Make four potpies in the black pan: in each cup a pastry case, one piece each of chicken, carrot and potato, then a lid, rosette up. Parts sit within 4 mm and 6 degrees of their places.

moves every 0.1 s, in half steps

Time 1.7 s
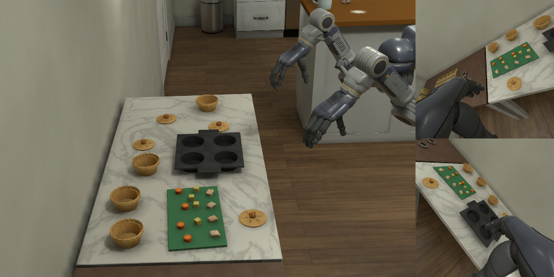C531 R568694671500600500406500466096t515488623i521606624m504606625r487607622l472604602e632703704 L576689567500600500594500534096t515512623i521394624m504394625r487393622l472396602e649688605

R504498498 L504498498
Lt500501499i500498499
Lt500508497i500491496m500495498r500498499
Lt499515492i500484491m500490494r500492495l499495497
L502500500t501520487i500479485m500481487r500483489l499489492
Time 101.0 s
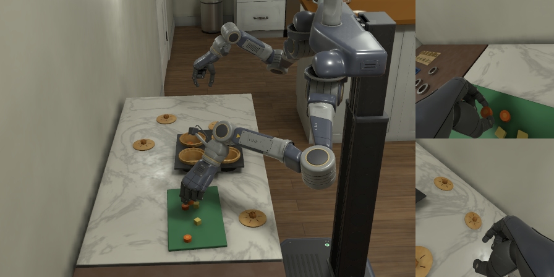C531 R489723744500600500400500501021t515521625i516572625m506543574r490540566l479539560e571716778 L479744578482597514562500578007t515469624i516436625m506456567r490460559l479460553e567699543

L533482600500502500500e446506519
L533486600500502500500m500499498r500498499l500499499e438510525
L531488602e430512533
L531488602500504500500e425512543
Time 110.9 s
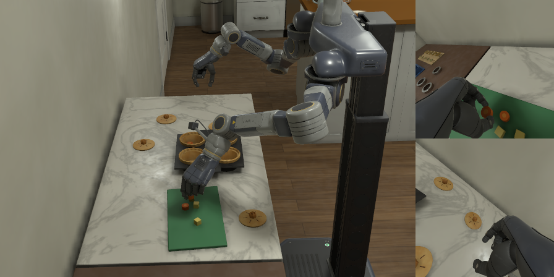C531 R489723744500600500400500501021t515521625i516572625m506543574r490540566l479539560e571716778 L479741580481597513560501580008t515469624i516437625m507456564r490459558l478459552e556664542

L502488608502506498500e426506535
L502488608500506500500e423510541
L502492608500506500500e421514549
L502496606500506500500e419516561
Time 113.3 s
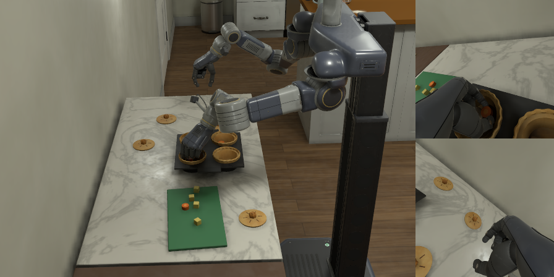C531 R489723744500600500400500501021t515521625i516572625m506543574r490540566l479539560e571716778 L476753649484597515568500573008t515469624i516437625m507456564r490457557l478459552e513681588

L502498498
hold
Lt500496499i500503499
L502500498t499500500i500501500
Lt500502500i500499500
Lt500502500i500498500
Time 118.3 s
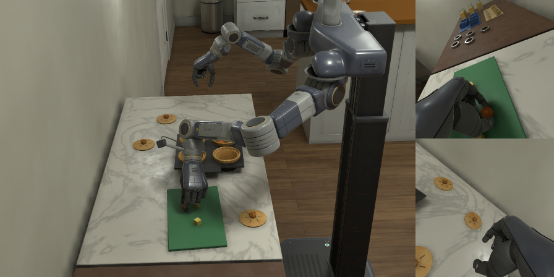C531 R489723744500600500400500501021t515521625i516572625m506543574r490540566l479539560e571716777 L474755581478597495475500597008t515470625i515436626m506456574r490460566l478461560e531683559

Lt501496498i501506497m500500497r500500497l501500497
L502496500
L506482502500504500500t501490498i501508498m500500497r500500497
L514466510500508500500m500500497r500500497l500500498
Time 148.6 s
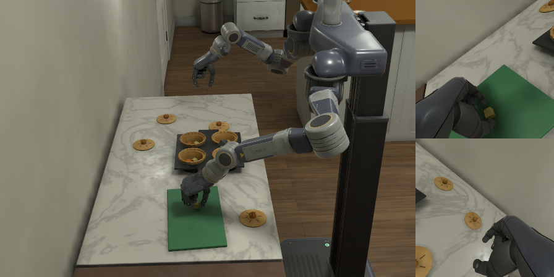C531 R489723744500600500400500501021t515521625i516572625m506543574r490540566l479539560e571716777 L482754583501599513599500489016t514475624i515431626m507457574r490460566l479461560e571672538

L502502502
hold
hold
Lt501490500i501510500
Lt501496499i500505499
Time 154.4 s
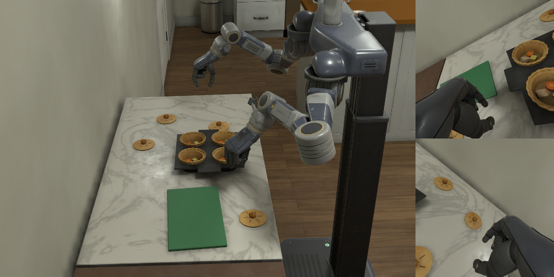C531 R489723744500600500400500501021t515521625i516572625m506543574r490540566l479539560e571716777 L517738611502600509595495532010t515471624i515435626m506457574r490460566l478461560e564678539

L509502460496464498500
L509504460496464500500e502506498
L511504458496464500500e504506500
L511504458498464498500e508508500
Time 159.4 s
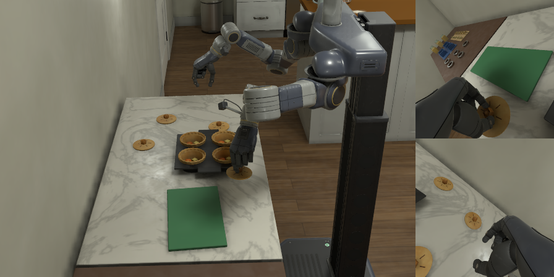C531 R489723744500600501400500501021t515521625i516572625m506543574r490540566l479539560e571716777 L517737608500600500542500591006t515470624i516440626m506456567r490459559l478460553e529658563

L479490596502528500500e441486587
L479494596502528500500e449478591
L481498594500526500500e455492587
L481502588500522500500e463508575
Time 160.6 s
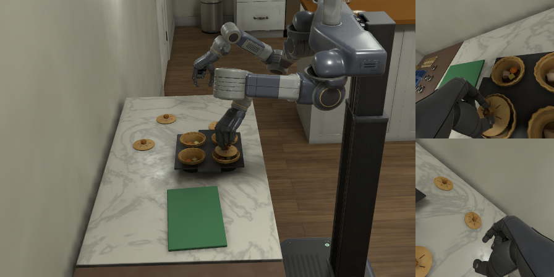C531 R489723744500600500400500501021t515521625i516572625m506543574r490540566l479539560e571716777 L508740647500600500571500571006t515469624i516441626m506456567r490459559l478460553e512660597

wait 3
L502500496
hold
hold
L502498498
hold
L502502498
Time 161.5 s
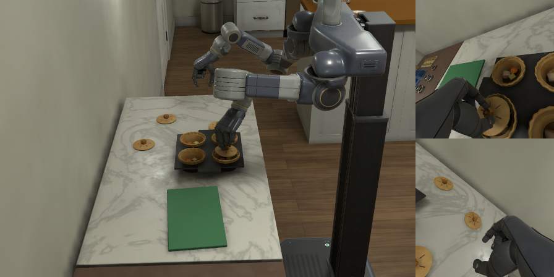C531 R489723744500600500400500501021t515521625i516572625m506543574r490540566l479539560e571716777 L508740646500600500571500571006t515469624i516441626m506456567r490459559l478460553e512660597

L500512496
L500518496
L502516498
L502510500
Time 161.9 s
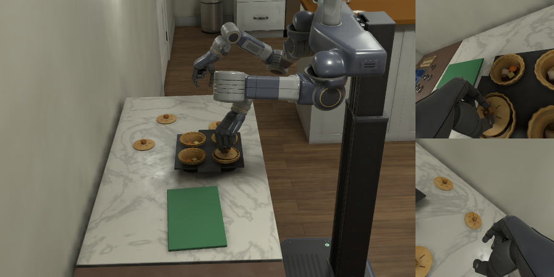C531 R489723744500600500400500501021t515521625i516572625m506543574r490540566l479539560e571716777 L508744646500600500571500571006t515469624i516441626m506456567r490459559l478460553e511662597

hold
L502500498
hold
hold
Le500508496
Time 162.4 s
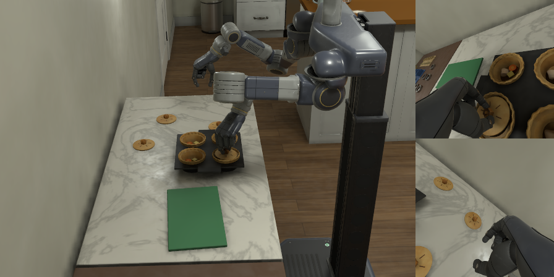C531 R489723744500600500400500501021t515521625i516572625m506543574r490540566l479539560e571716777 L508744646500600500571500571006t515469624i516441626m506456567r490459559l478460553e511663597

Le500532488
Le500554482
Le500556478
Lt500494499i501505499r500499500e502554482
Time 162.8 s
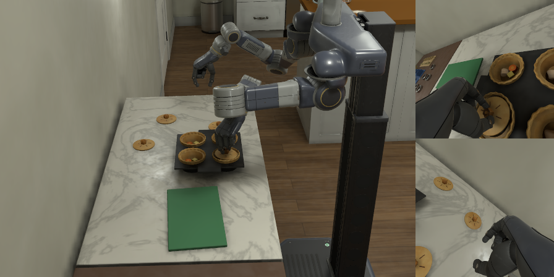C531 R489723744500600500400500501021t515521625i516572625m506543574r490540566l479539560e571716777 L508744646501600500571499571006t515469624i516441626m506456567r490459559l478460553e511672594

Re500496502 Lt500498500i500502500
R502496498 L502502498t500501500i500499500r500501500
Lt500502500i500498500r500501500
Lt500503499i500497499
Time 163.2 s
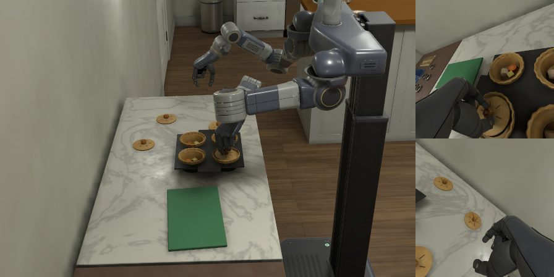C531 R489723744500600500400500501021t515521625i516572625m506543574r490540566l479539560e571715778 L508745646500600500571500571008t515471624i516439626m506456567r490459559l478460553e511675593

Lt500504500i499496500
L502498498t500510500i499488500m500500502r500500502l500500502
R510504488500492500500 L502484498t500517501i500481500m500501504r500500504l501502503
R518510474500482500500 L500466496500504500500t500523500i500476499m500502504l501502503
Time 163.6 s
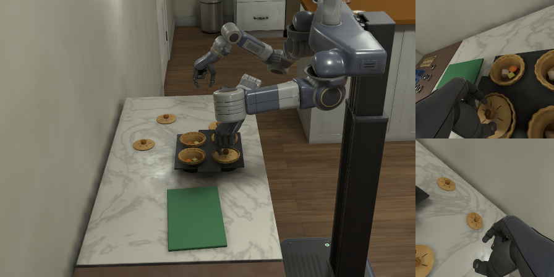C531 R490724742500600500400500496021t515521625i516572625m506543574r490540566l479539560e572716778 L508742646500600500571500571029t515484625i515424626m506457570r491460562l479461556e511675593

R523516462500474500500 L490446480500514500500t500522500i500478499m500500505r500500504l501501503
R525518456500468500500 L475434460500522500500t500513499l500500502e525442430
R525520456500464500500 L465434438500530500500e547436403
R523522458500464500500 L459444423500534502500t500501500r499500502l500500501e570442381
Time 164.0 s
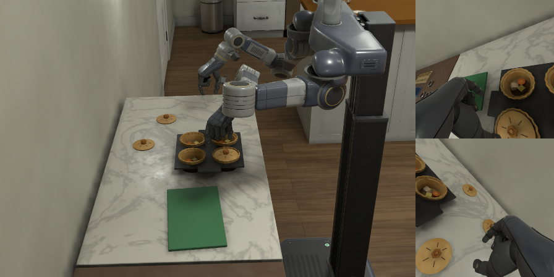C531 R495729733500600500404500472021t515521625i516572625m506543574r490540566l479539560e575720775 L501729636501600500583500556054t515500624i515406625m506457574r491460565l479461558e517664579

R521524462500464500500 L463454415502536502500m500500501l500500501e592458377
R522524466500464500500 L473462410500538500500l500500501e608486374
R522528470500464500500 L487470404500538500500e624520384
R518530472500464500500 L497476400500538500500
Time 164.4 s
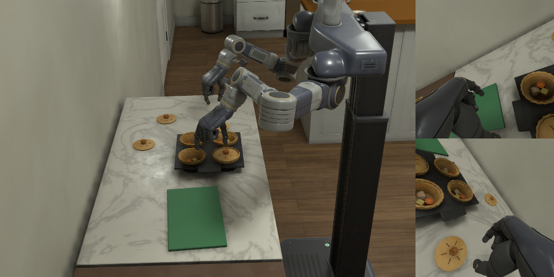C531 R500735726500600501416500446021t515521625i516572625m506543574r490540566l479539560e578723773 L496721616500600500595499530054t515501625i515406625m506457574r490460566l479461559e541660552

R518532472500464500500 L511484400500536502500
R518536474500464500500 L525492402500534502500
R514542480498464500500 L531500414500530500500e648518466
R510548484498464500500 L529508430498524500500e622514482
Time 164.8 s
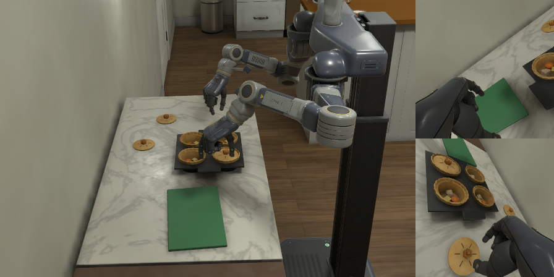C531 R503744720500600500434500425021t515521625i516572625m506543574r490540566l479539560e580726771 L501720596500600500600500506054t515501625i515406625m506457574r490460566l479461559e575665538

R508544490500472500500 L521516452498516500500
R504534496500480500500 L514520472500510500500
R502520500500488500500 L508514488
hold
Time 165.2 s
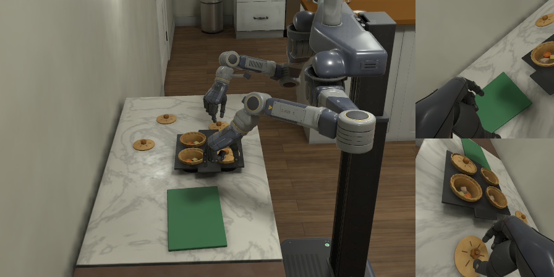C531 R503750719500600500445500417021t515521625i516572625m506543574r490540566l479539560e581728769 L503723591500600500600500500054t515501625i515406625m506457574r490460566l479461559e588669537

L504500500
hold
hold
hold
hold
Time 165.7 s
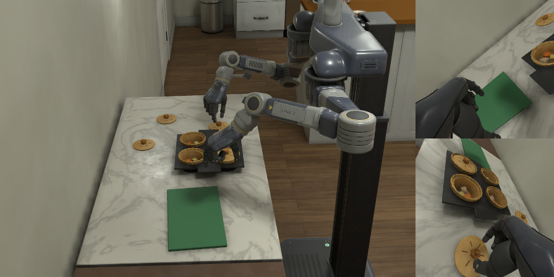C531 R503750719500600500444500417021t515521625i516572625m506543574r490540566l479539560e581728769 L503724590500600500600500500054t515501625i515406625m506457574r490460566l479461559e588669537

L500498502
R502500502
hold
hold
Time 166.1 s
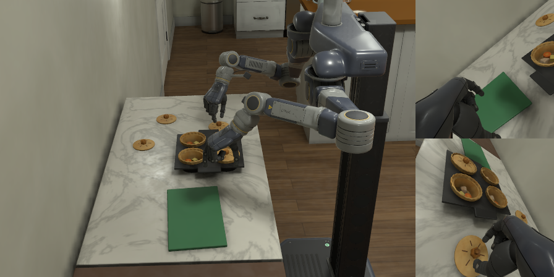C531 R503750720500600500444500417021t515521625i516572625m506543574r490540566l479539560e581728769 L503723591500600500600500500054t515501625i515406625m506457574r490460566l479461559e588669537

R502510500
R502520500e506502498
R502522500
R500520500
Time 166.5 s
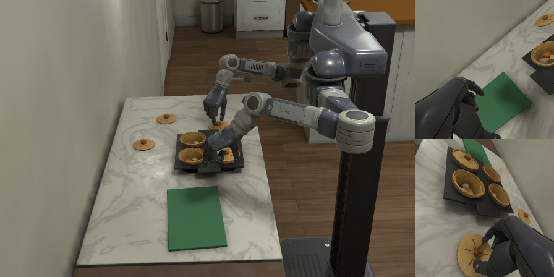C531 R503754720500600500444500417021t515521625i516572625m506543574r490540566l479539560e583729768 L503723591500600500600500500054t515501625i515406625m506457574r490460566l479461559e588669537

R502512500
hold
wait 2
Rt500510499i500493500
Rt500514499i500490500
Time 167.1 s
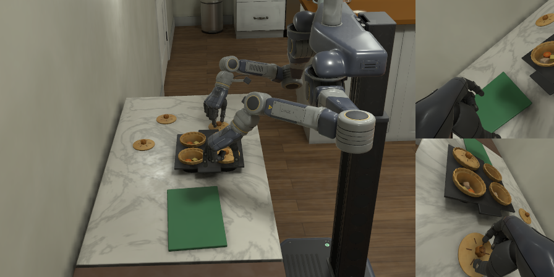C531 R503755720500600500444500417019t515523625i516571625m506543574r490540566l479539560e583729768 L503723591500600500600500500054t515501625i515406625m506457574r490460566l479461559e588669537

Rt500513499i500489500
Rt500504500i500492500
Rt500501499i500498499m500500499r500500499l500500499
Rt501503498i501497498m500500497r500500497l500500497
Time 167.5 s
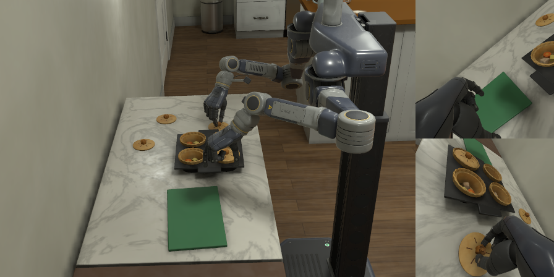C531 R503755719500600500444500417008t515531624i515563625m506543574r490540566l479539559e583729768 L503723591500600500600500500054t515501625i515406625m506457574r490460566l479461559e588669537

R500492500t501508498i501494498
R500474496m500500497r500500497l500500497
R496454480500502500500t500507499m500500497r500500497l500500498
R487442456m500500497l500500498
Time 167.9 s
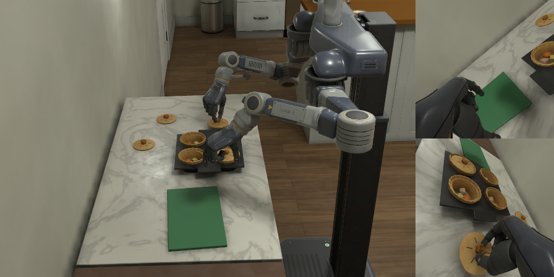C531 R502748716500600500444500417006t515533624i515563625m506544570r490540562l479539556e580728769 L503723591500600500600500500054t515501625i515406625m506457574r490460566l479461559e588669537

R479442430500502500500m500500497r500501498l500501498
R473452412500504500500m500500497r500501498 L502500500
R469462404500504500500e400472489
R467470400500504500500e400470477
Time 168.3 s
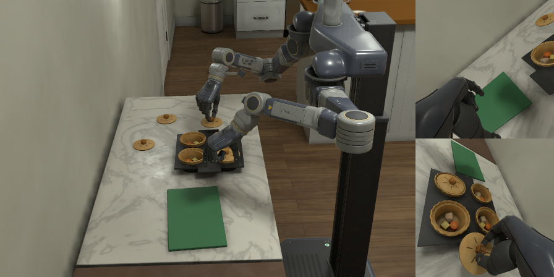C531 R495738697501600501442501419006t515533624i515563625m507544566r490541559l478540554e560722769 L503724591500600500600500500054t515501625i515406625m506457574r490460566l479461559e588669537

R467478398500506502500e403474463
R469484396498506502500e409476453
R469488396498504500500
R467492396500504500500
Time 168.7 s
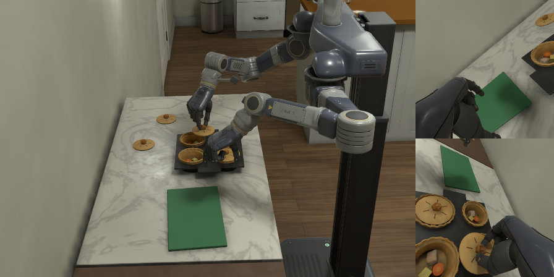C531 R487735674501600500439501421005t515533624i515563625m507544566r490541559l478540554e539716759 L503724591500600500600500500054t515501625i515406625m506457574r490460566l479461559e588669537

R467498398500504502500
R469504402498504502500
R473508412498504502500e455482435
R477514428
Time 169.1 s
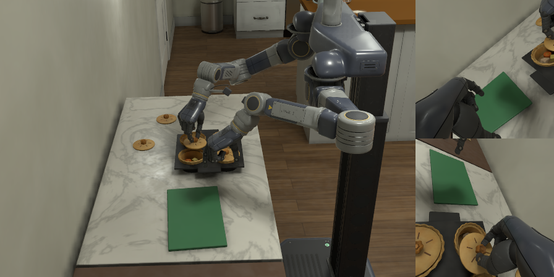C531 R480736653500600500437501423005t515533624i515563625m507544566r490541559l478540554e525711743 L503724590500600500600500500054t515501625i515406625m506457574r490460566l479461559e588669537

R483520448500502502500
R490522470
R496518488
R500508498
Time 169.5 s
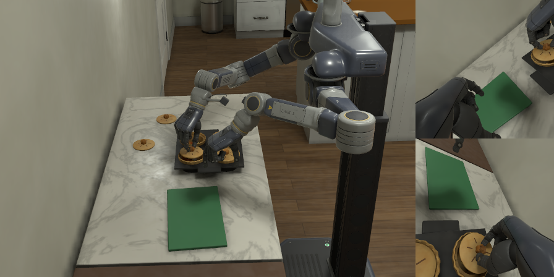C531 R478741646500600501436500423005t515533624i516563625m507544566r490541559l478540554e523711736 L503724591500600500600500500054t515501625i515406625m506457574r490460566l479461559e588669537

hold
hold
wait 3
R502498504
hold
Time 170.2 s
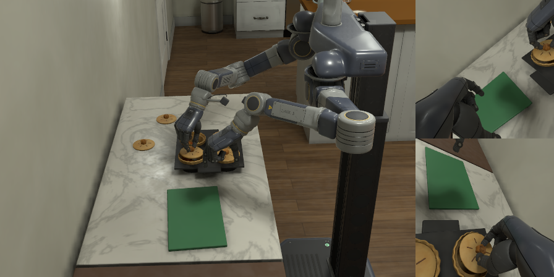C531 R478741646500600500436500423005t515533624i516563625m507544566r490541559l478540554e523711736 L503724591500600500600500500054t515501625i515406625m506457574r490460566l479461559e588669537

hold
hold
R502508504
R502516504
R502516504
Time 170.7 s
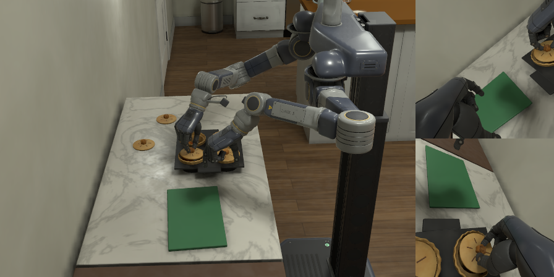C531 R478742647500600500436500423005t515534624i516563625m507544566r490541559l478540554e524712736 L503724591500600500600500500054t515501625i515406625m506457574r490460566l479461559e588669537

R502514504
hold
R502502502
hold
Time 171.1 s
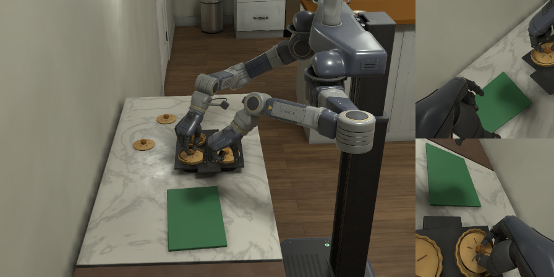C531 R478744647500600500436500423005t515534624i516563625m507544566r490541559l478540554e524713737 L503724591500600500600500500054t515501625i515406625m506457574r490460566l479461559e588669537

hold
Rt500504499i500496499
R502500502t500501500i500499500
Rt500499500i500501500
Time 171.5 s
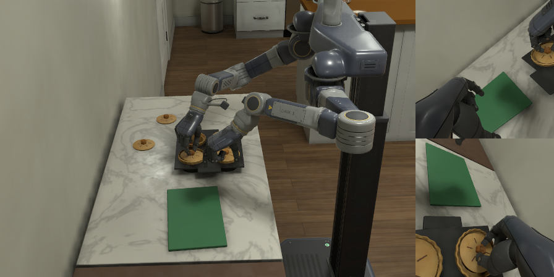C531 R478745647500600500436500423005t515533624i515563625m507544566r490541559l478540554e524714737 L503724591500600500600500500054t515501625i515406625m506457574r490460566l479461559e588669537

Rt500498500i500502500
Rt500497500i500503500
R502498502t500495500i500504500
R502484502t500491500i500507500m500500502r500500502l500500502
R496470506500502500500t500492500
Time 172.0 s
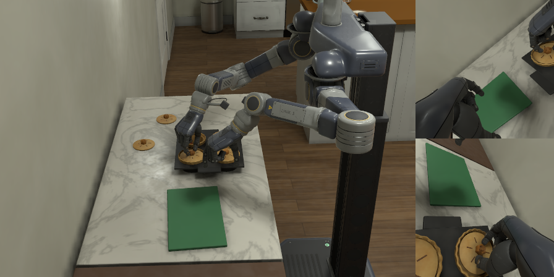C531 R478744647500600500436500423014t515527624i515568625m507543567r490541560l478540554e524713737 L503724591500600500600500500054t515501625i515406625m506457574r490460566l479461559e588669537

R478466522500504500500t500494500m500500506
R457468541500508500500m500500506r500500502l500500502e492478518
R437478557498512500500e494478522
R423488567498514500500r500500502l500500502
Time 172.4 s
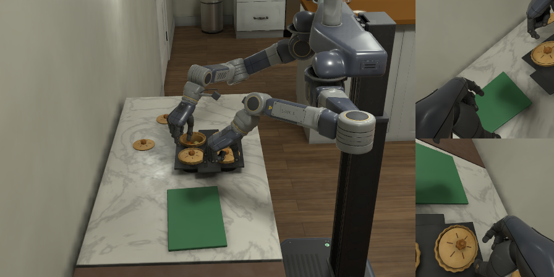C531 R469737655500600500431500427021t515522624i515572625m507543573r490541563l478540557e522709740 L503724590500600500600500500054t515501625i515406625m506457574r490460566l479461559e588669537

R417496573500514500500r500500502
R417502571500514500500
R419510571500516500500m500500501r500500502l500499501
R419514571500518502500
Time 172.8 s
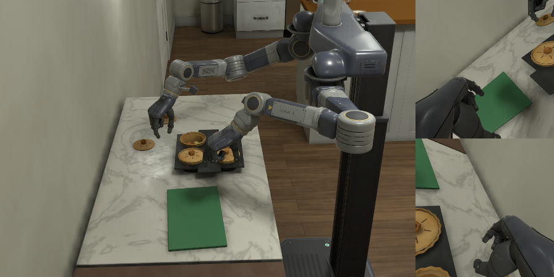C531 R450738670501600500424501435021t515522624i515572625m507543574r490541565l478540558e522706742 L503724591500600500600500500054t515501625i515406625m506457574r490460566l479461559e588669537

R421522569500516502500r500499501e492484498
R427528563500514502500l501500501
R441532553500512502500
R457536539500508502500
